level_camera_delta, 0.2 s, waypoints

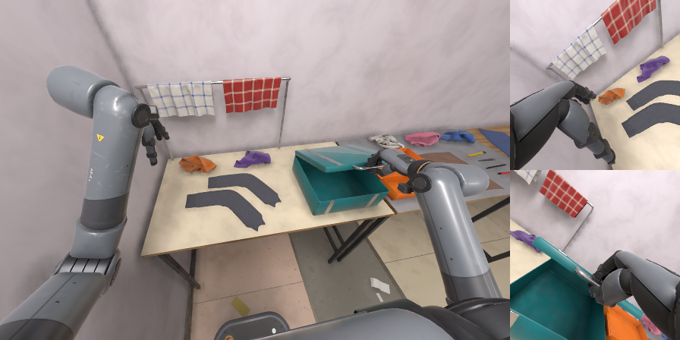R 408 422 424, -7 91 41, -15 -41 90, 0, tips 17 45 121, 24 54 124, 6 54 123, -13 56 120. L -285 307 400, 0 100 0, 17 0 -98, 96, tips 17 13 122, 29 -106 123, 6 -107 125, -18 -107 121. Base. Head -10 45. Camera 683, 0 71 71, 100 0 0

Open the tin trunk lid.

R497470516505500501500t502511495i499492496m500498499r500499499 L500500499 B500500500
